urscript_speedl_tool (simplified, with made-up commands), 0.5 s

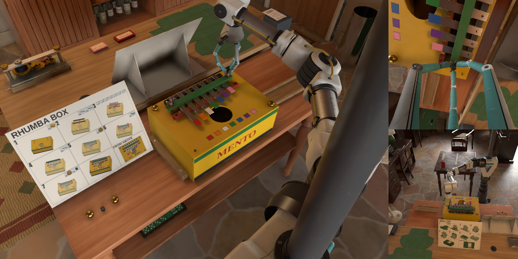R 143 782 1002, 0 100 -1, -37 1 93, 19, tips 0 -15 199, 14 8 199, -14 9 199. Base. Camera 1759, 0 76 66, 100 0 0

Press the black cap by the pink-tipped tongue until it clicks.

speedl(in_tool([0.001, 0.000, -0.027, -0.01, -0.01, 0.00]), a=5)
rq_move(221)
set_thumb([0.000, -0.004, 0.002])
set_index([0.002, 0.002, 0.000])
set_middle([-0.003, -0.001, 0.002])
set_base([0.000, 0.000, 0.000])
